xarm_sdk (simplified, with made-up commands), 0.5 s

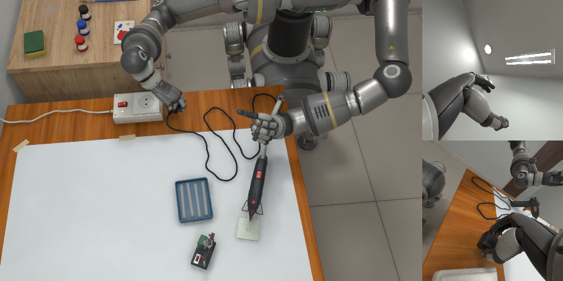R 451 -448 49, 0 2 -100, 47 88 1, 28, tips 13 18 104, 20 59 105, 5 59 105, -8 34 50, -18 34 45. L 681 -256 284, 0 -82 57, -82 -33 -47, 62, tips 13 -2 104, 20 -77 105, 6 -77 105, -8 -34 56, -18 -32 50. Camera 1249 -363 1116, -53 2 -85, 7 100 -3
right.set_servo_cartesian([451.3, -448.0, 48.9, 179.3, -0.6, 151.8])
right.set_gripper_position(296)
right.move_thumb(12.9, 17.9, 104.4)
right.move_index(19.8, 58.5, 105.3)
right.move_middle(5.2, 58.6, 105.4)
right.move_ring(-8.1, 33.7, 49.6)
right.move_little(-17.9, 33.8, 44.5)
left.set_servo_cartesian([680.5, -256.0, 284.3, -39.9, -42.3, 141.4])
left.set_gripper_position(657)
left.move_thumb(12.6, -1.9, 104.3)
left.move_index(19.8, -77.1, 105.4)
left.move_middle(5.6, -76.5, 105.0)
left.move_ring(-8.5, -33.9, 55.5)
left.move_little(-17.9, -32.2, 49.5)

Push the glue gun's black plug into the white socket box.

right.set_servo_cartesian([452.3, -463.2, 128.6, 179.8, -0.4, 136.8])
right.set_gripper_position(142)
right.move_thumb(15.7, 48.3, 93.4)
right.move_index(17.9, 43.3, 100.8)
right.move_middle(4.4, 43.3, 99.3)
right.move_ring(-8.2, 34.2, 48.1)
right.move_little(-17.8, 34.2, 43.9)
left.set_servo_cartesian([680.5, -256.0, 284.4, -39.9, -42.3, 141.4])
left.set_gripper_position(652)
left.move_thumb(12.8, -1.7, 104.0)
left.move_index(19.8, -77.2, 105.4)
left.move_middle(5.7, -76.3, 105.0)
left.move_ring(-8.5, -33.9, 55.7)
left.move_little(-17.7, -32.3, 49.6)
